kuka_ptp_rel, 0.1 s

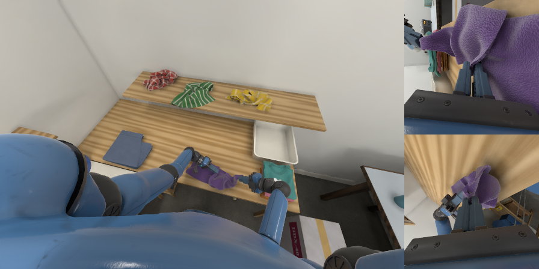R joints 18 -13 102 46 -86 -150, 399 -148 903, 27 67 -69, -67 -39 -64, 4. L joints -2 22 32 63 -81 -37, 439 5 821, -19 -87 -45, 10 44 -89, 10. Torso joints 801. Base. Camera 100 17 1716, 56 14 -82, 24 -97 0

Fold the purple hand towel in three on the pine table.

R: GRIP(4.7)
L: PTP_REL {A1 0.07, A2 0.44, A3 -0.97, A4 0.06, A5 0.18, A6 -0.50}
L: GRIP(7.0)
